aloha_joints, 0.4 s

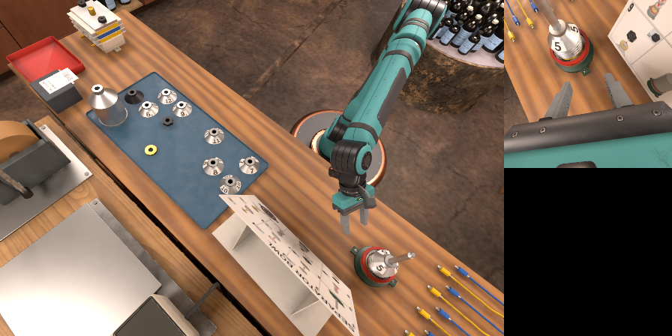R joints -28 -7 111 39 57 108, 535 389 121, 7 64 -77, 99 -11 0, 54. Base. Camera 961 377 874, -31 -35 -88, -84 53 8
[-0.493, -0.117, 1.937, 0.682, 0.996, 1.890, 0.50, 0.000, 0.000, 0.000]

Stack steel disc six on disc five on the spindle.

[-0.264, -0.112, 1.943, 0.720, 1.126, 1.696, 0.50, 0.000, 0.000, 0.000]
